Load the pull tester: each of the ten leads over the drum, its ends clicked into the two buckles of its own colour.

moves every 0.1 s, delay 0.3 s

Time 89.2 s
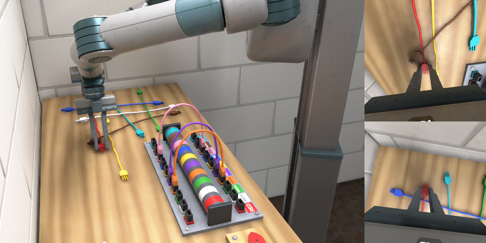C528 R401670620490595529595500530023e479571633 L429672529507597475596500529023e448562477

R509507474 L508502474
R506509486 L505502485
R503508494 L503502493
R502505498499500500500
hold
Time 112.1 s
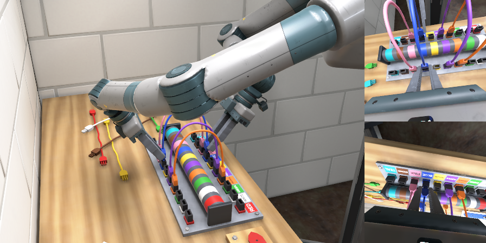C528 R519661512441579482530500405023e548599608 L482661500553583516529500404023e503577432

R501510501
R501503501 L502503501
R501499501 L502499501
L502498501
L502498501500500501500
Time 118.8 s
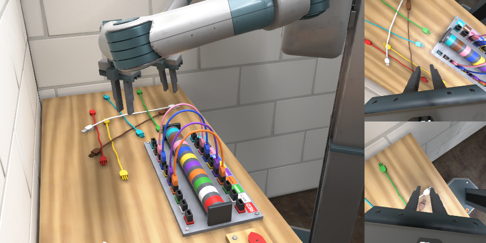C528 R484657621513594530592500460032e521547656 L454638533503600506589500454032e474556448

R440492557535468500500e498545476 L575490507484476502500
R446497550532471503500e504547483 L569491507486478501500
R462508535523479504500e506545486 L550493505489485500500
R479519519514487503500e508543488 L529496503
R491521506e508536490
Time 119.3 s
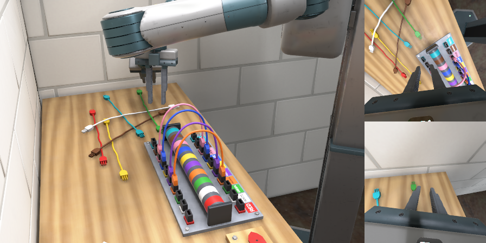C528 R460655646498568573600499504032e515558640 L480632536498599485599501489032e469554463

R497517500e507528493
L503499499500499499500
R502504499
R502501500
hold
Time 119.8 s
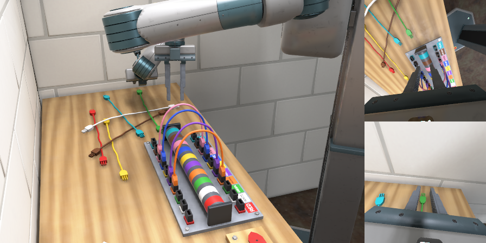C528 R449661655482552583598499522032e517572636 L493631538500597476600501502032e468555474

hold
hold
hold
R501508500501500501500
R500516500
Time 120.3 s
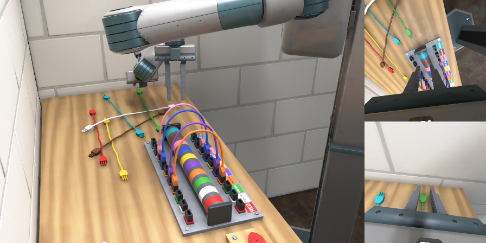C528 R449662655481552583597500523032e518574636 L493631537501597476600500502032e468556473

R500524499
R500523499
R501519499
R502512500
hold
hold
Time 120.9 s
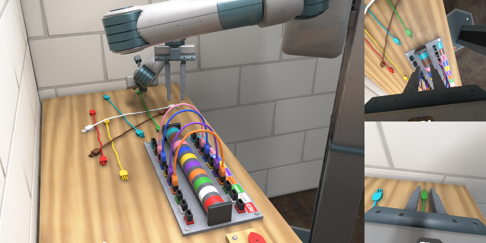C528 R449668655481551584597500522032e519580632 L493631537501597476600500502032e468556473

hold
hold
hold
R501499500500499500468 L501499501
L500499502
L499500504
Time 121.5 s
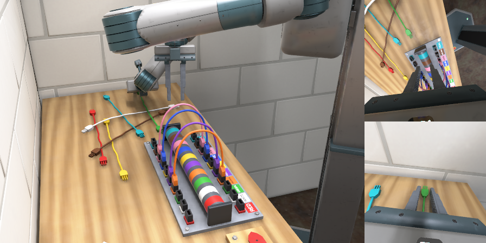C528 R449672655480551584597500523032e519582630 L493631537501597476600500502032e468556473

R501498501499500500500 L499501505
R501496501493500499500 L499504506498499500500
R501493500486500497500 L498508507495497500500
R502490498473500494500 L492517517490494500500
R503489496463500492500 L486525529485491499500e500502560
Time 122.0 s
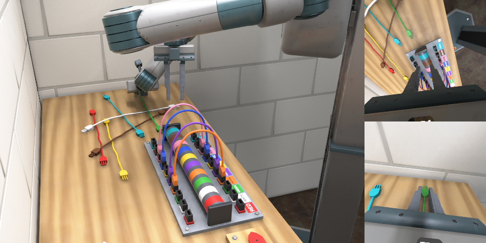C528 R449672655480551583597500523023e519582630 L492631539501597476600500502032e468556474

R503488493458501491500 L480532539481489499500e504504577
R503490490458500491500 L477535545480488498500e511510588
R502491489462500493500 L478536543480488498500e517510587
R502492488467500494500 L480536538483489498500e523517583
R502493488472500495500 L481535533485490499500e528522575
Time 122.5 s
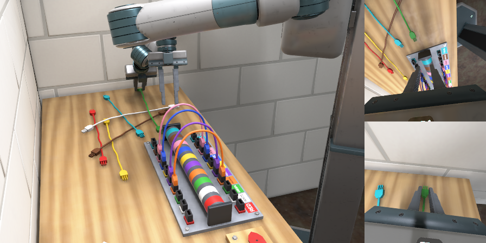C528 R450669653487581557597500523023e523571648 L487640548506591460599499513032e467557491

R502494490478500496500 L485535526488492499500e531529563
R502496491484500497500 L490535519491495499500e531532551
R502497495490500498500 L494529511495497499500e524525535
R502498496494500499500 L497521505
L499512500
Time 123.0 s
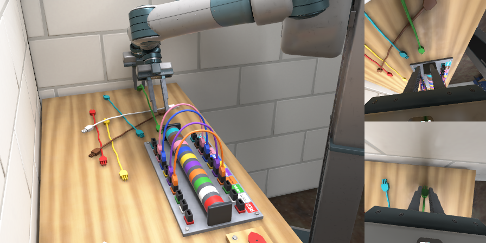C528 R450667650495598519597500523023e529567660 L479655562517579441596499528032e476565523

hold
hold
hold
hold
hold
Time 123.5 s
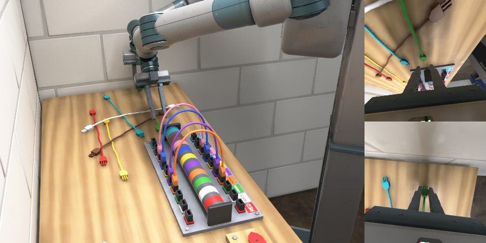C528 R450666649496599512597501523023e530568661 L477662565519577439596499529032e482571531

hold
R500498498 L500499498
R500498497 L500499497
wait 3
L500508498500498501500
L499517498500496501500
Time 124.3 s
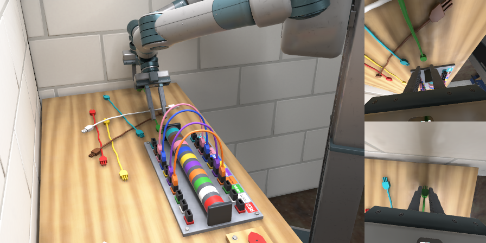C528 R450666649497599512597501522023e530568661 L477662564519577439596500529032e481571531

L499524498
L500525498
L500519499
L501512499
L500505499
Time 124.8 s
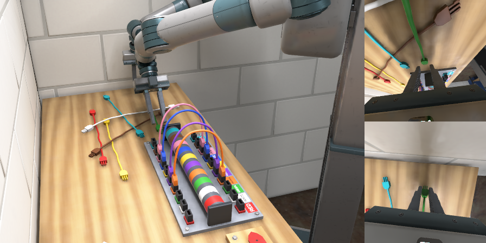C528 R450666648496599512597501523023e530568661 L477667564521577439595500532032e483575532

L501502499
hold
hold
hold
L501499498500500500468
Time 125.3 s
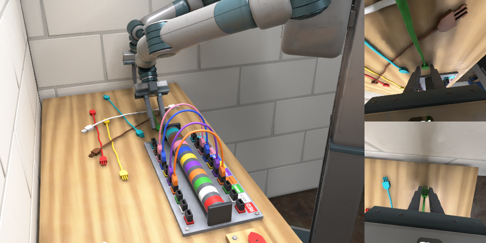C528 R450666648496599512597501523023e530568661 L476672564521577439595500533032e486578534

R501497499
R501496498
R501494498 L501497498
R502490496499499499500 L503488499503499501500
R503484493498497499500 L504477499506498502500
R504478486495495498500e498489502 L508468498512496504500e469470462
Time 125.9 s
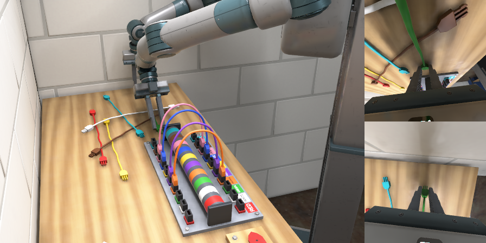C528 R450666648497599512597501523023e530567661 L476672564521577439595500533023e486578534

R505473479492493497500 L511463498516494505500e466465449
R506469475489492497500 L515461497520493506500
R507468471487491496500 L518461498524492508500
R508467467486490495500 L521461498527491510500
R509465464485488494500 L523460499529490512500
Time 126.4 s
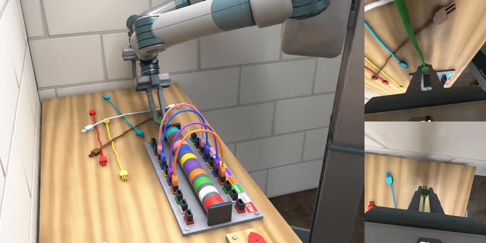C528 R451660645498600508596500527023e530564663 L478664564518583448594501535023e477570523

R510461460483486493500 L525457501532488515500
R510457458482484492500 L528453504535487517500
R511450458482481490500e485488483 L531446511536484520500
R510443460482477489500e478482475 L532438519536481522500
R509436467484475489500 L530433529532479522500
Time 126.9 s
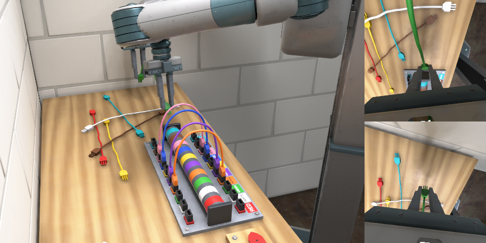C528 R454647633505599489591500541023e530560665 L486649564507598483588502547023e468559495

R507434476486474490500 L526432537527477521500
R506442485490477492500 L522441538520479517500
R507454491493481493500 L517453535514482513500
R506469495496486495500 L512468525509487509500
R506481496498491497500 L509481516505492506500
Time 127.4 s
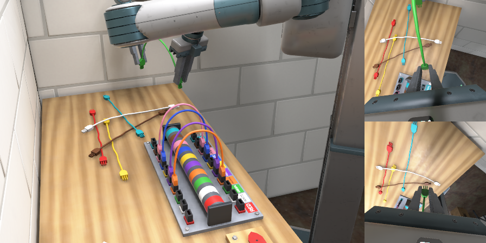C528 R457625618526592471575500567023e523553657 L497625572475593526573501568023e467555485

L505490507503496504500
L503496503
hold
hold
hold
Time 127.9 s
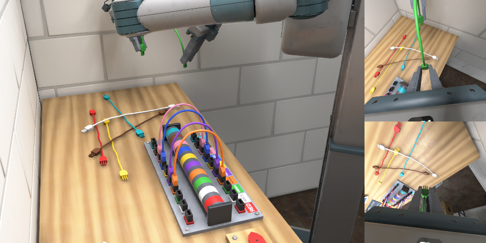C528 R459612616537588471560500580023e518548651 L501612582458585532560500580023e468554504

hold
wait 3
R502499500 B500501502
B498503509
R502499499 B496507519
B494511531
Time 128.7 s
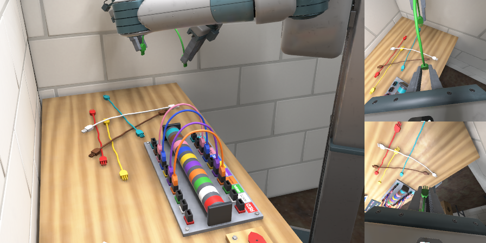C528 R459612616537588472560500580023e518547650 L501612582457584532559500581023e468554505

B492515542
L501499496 B489519553
B487522562
B486525569
B484526574
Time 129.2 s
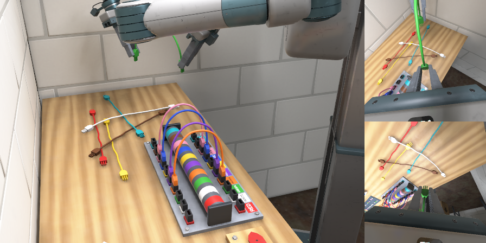C528 R453612594540588475551501586023e510548638 L498612565454584527550500586023e473554488

B483527578
B483528581
B483528581
B483528579
B484526576
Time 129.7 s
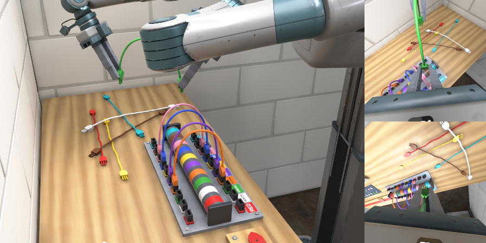C528 R447612536545588487527500596023e492548595 L499612520448584514526500597023e493554441

B486524570
B487522563
B489520555
B491516545
B493512534
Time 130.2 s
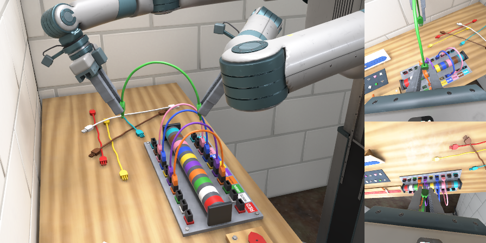C528 R459612475547588500499500600023e484548544 L513612475446584500499499600023e529554396

B495508523
B498504511
hold
hold
hold
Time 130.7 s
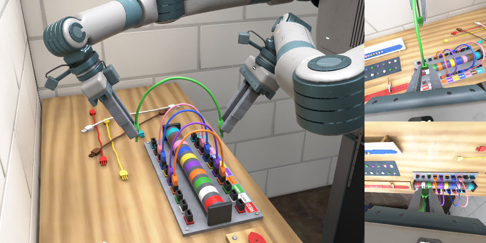C528 R470612448546588507486500599023e487548516 L523612455447584493485499599023e554554377

hold
hold
R509497502501496499500 L501497509499496504500e489495515
R516499505501491497500 L501500520499492507500e477488537
R531519511501488496500 L507519531498489509500e466486559
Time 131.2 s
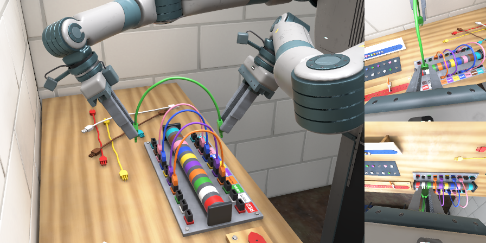C528 R469612449547588506486500599023e487548515 L523612455447584492485500599023e554554377

R543543516501488495500 L516542535497489509500e463489574
R550565521501491496500 L523563531498492507500e472508571
R550576521501495496500 L524574524499495505500e486533557
R545579518 L521578516500497502500e498548535
R538576514500499499500 L516576510e509558518
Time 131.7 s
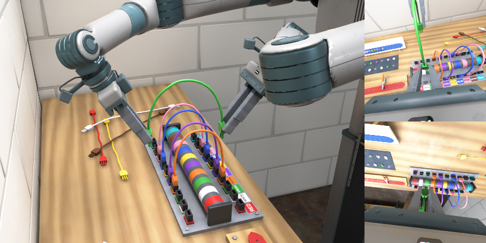C528 R479619452549586513474500597023e487551517 L525620464440579484474500597023e545551392

R527565509 L510566505e513552506
R516552505 L505553502e513540500
R507535502 L502535501
R503521501 L501521500
hold
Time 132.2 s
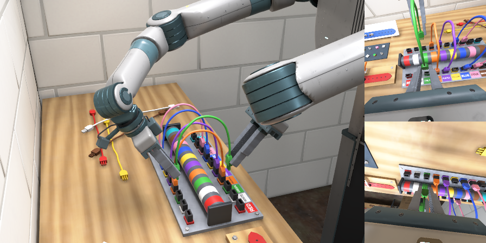C528 R494649459551585516471500596023e489570525 L531649470439577481470500596023e543568409

R501503500
hold
hold
hold
hold
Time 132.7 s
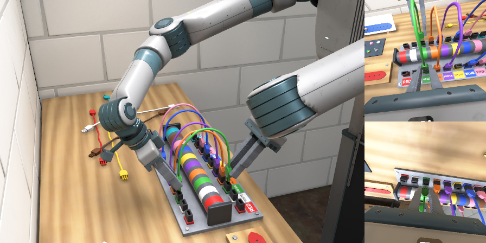C528 R495657459550585516471500596023e491575525 L531657470439577481471500596023e545575409

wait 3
R502498499
hold
hold
R501501499 L501501499
R500503500499500501500 L501503500500500499500
R500506500 L501506500
R501508500 L501507500
R502509500 L502508500
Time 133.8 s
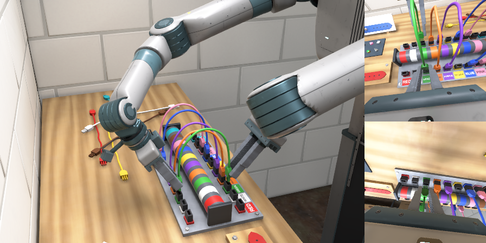C528 R495657459550585515471500596023e491575525 L531657470439577481471500596023e545575409

R502508500 L502508500
R501505500
hold
L501502499
R501501499
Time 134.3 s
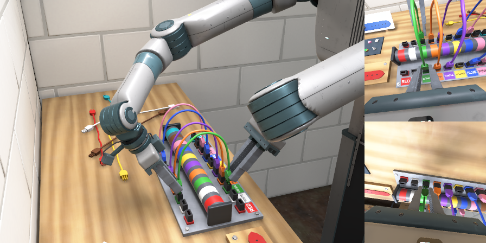C528 R495660459550585515471501596023e492576525 L531660470439577481471500596023e546577409

hold
hold
R501504499 L501505499
R501508499 L501509499e501502500
R501512499 L501513499e502505500
R501513499 L501512500e502505500
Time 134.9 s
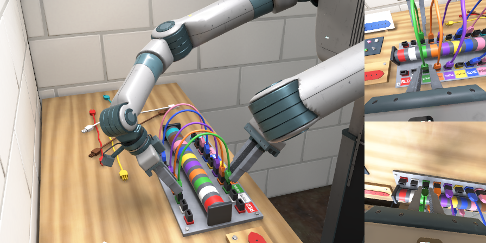C528 R495661459550585515471500596023e492577524 L531660470439577481471500596023e546578409

R501511499 L501511499e502505499
R501509499 L501509499e501502498
R501503499 L501503499
R501498499 L501499499501500498500
R501497499
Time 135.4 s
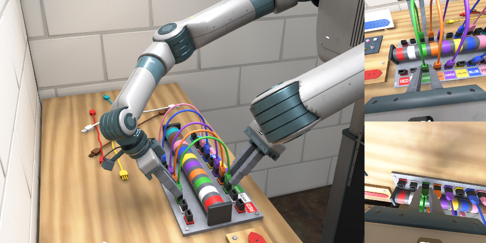C528 R495664459550585515471500596023e493578522 L531663470438576481471500596023e547579410

hold
hold
hold
R501497499500500501510 L502499499500500500510
R501497499500500500509 L502499499500500500509
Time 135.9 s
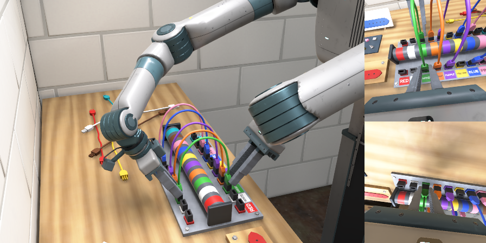C528 R495664459550585515471500596023e493578523 L531663470440578482471500596023e546579409

hold
L501499500
R497496499 L505495501
R490490497 L512489504
R478477494500502501500 L523480503500501499500e498496502
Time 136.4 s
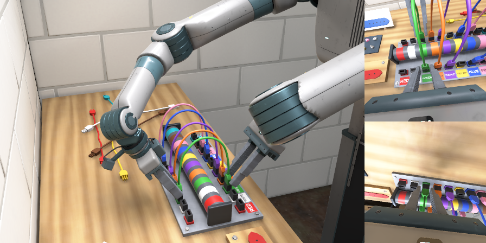C528 R495663459550585515471500596032e493578523 L531663470440578482471500596032e546579409

R465463490499504502500 L535470500501503497500e497490497
R460450491499511505500 L534467484502509490500e498469469
R462442496499520509500 L524472460503517481500e506440428
R469439501499528512500 L511480438502524474500e518412397
R475440504499533513500 L503485427502528470500e531394391
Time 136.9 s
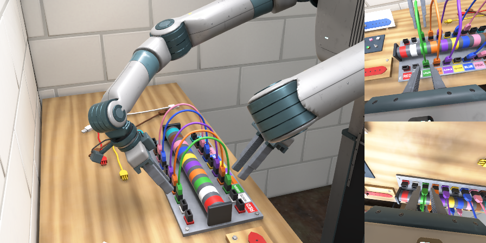C528 R487656457549586514473500596032e492575521 L539656471441579484473500596032e546578410

R480444506500533513500 L499486426501528470500e536391410
R484449507501532512500 L497487430500526471500
R488456507502530511500 L494488435498524473500e528413462
R489464506503528510500e495474523 L491489440497522475500e522438477
R491472505504527509500 L487490442495521477500e519466482
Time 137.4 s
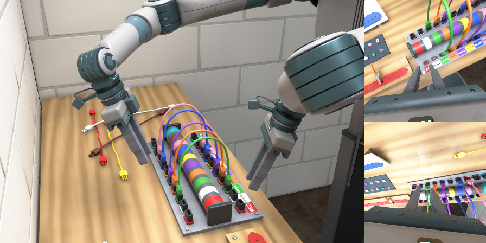C528 R474633457536593496512500599032e485560536 L543650446470595499506503600032e553547377

R493478504505526509500 L486491443493521478500e516493483
R497485503506527509500 L486493441491523477500e513515483
R499493503507530510500 L485494436488525475500e506528489
R503503503509534510500 L482494431485528474500e494532503
R508514502511536510500 L478495428481529473500e483530517
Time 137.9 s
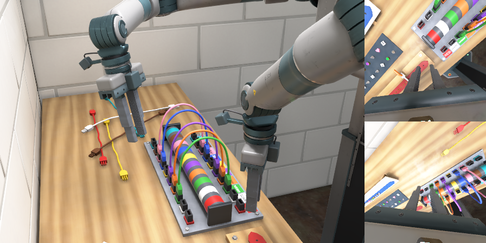C528 R470620459519598490549500587032e483550547 L538646422503600497537502593032e563524365

R514521501512537509500 L474497430479529475500e475530527
R520521500512535508500e501503482 L470499435479527478500e474532531
R522516499511531507500e501504473 L470501444480523483500
R523511499509524505500e501505475 L474504457483519488500
R520506498507518503500e501505478 L480504470487514492500
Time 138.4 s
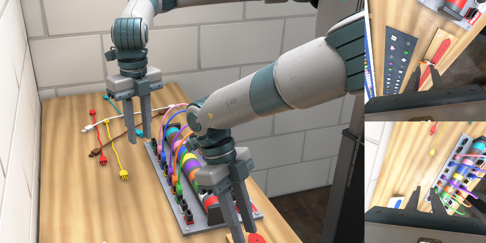C528 R472624460502600499584500555032e483547546 L530645394532590470569500572032e561534366

R515502499505511501500e501503484 L486502481491509496500
R509500499503506500500e501502489 L492501490494506498500
Re500500493
L499500498
hold
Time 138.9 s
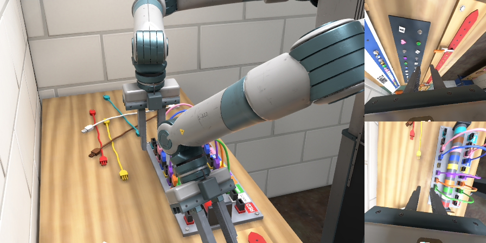C528 R479628459497600509596500529032e483548538 L521646379536577447583499556032e553542376

R502498500
hold
hold
B501499496
B504497488
B508495477
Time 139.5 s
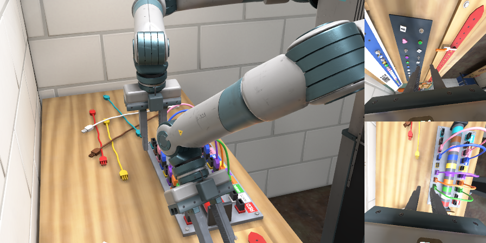C528 R480628459497599510596500527032e483547537 L520646378535576445584500554032e552543377

B511493467
B514491458
B517489450
B519487442
B521485435
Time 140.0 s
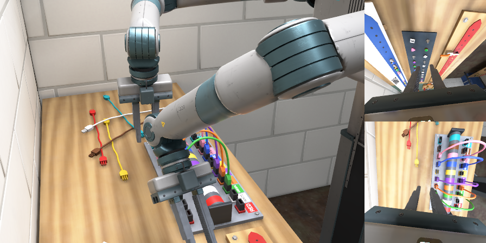C528 R473628471498599511598500520032e482547546 L507647387531576442588500547032e542543383

B522484429
B524483424
B525482420
B526481418
B526481417
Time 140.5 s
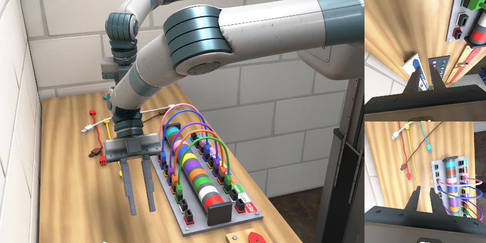C528 R458628511501599511600500497032e484547580 L472647422517576437597500526032e507543408

B526481417
B526481418
B525482421
B524483424
B522484429
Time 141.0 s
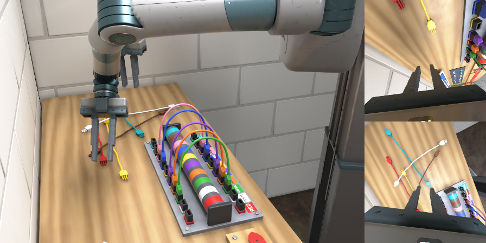C528 R454628567504599510594500467032e499547624 L440647477497576435600500496032e469543453

B521486436
B519488443
B516489450
B513491459
B510493468
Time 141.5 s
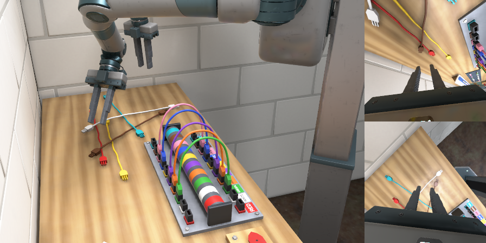C528 R464628614506599508583500444032e523547659 L427646531480575437595500470032e448543501

B507496478
B504498488
hold
hold
hold
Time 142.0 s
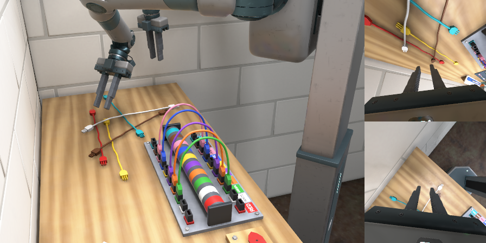C528 R472628635507599507575500434032e539547674 L426646557473575440591500458032e443543528

hold
hold
R505499494501504499500 L492501503497503501500e503513504
R509499486503509498500 L483505506494508503500e507522511
R518498476504516496500 L472510514491517505500
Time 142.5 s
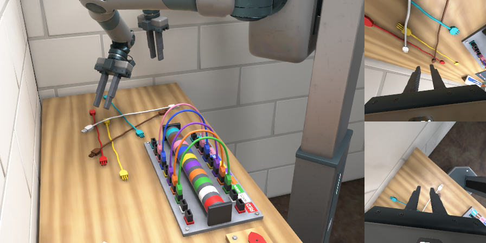C528 R472628635507599508575500434032e539547674 L426646557472576441591500458032e443543530

R525497469505521495500 L464515521489524508500e518531527
R526496467505522494500 L462521522489525509500e519539524
R521496469504520494500 L465526519490521509500e519546518
R513497478 L476528511493514506500e516545511
R506498488501507497500 L486527505e513538505
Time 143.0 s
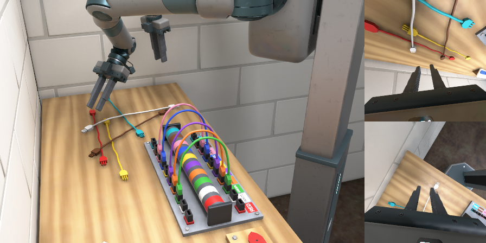C528 R478627628513599510562500422032e537547672 L417650562458568440582500443032e445550534

L495520501e509526503
R502499498 L499513500e507516504
hold
L501502499
R501499499
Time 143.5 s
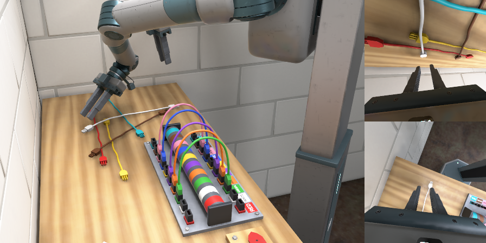C528 R482627621519598511550500413032e533548669 L409661566445560442572499431032e451565539

hold
hold
L502508500498502503500
L503516501496503506500e517527510
L504524502496503506500e521537510
L503524501e519536507
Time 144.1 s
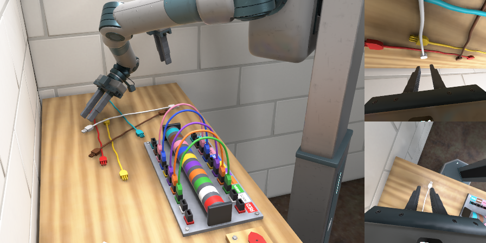C528 R482627621519598511550500413032e533548669 L409662566445560442572499431032e452566539

L502519499
L501513499
L501506499
hold
hold
